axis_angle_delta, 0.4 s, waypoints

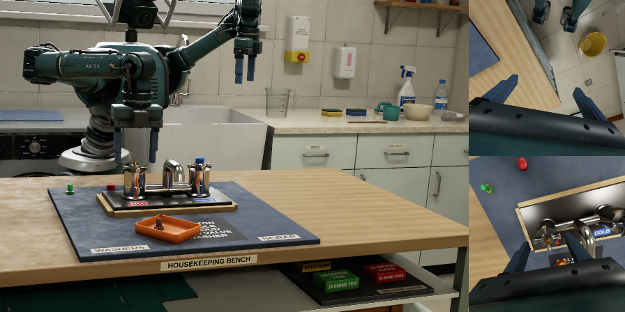R 348 -600 129, -1 0 -100, 77 64 0, 69. L 417 -9 277, 0 0 -100, 0 100 0, 110. Base. Camera 1015 -1974 458, -29 93 -20, 95 31 6

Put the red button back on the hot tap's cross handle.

right position: -4.3 4.0 1.4
left position: 0.0 0.0 0.0
base: 0.0 0.0 0.0
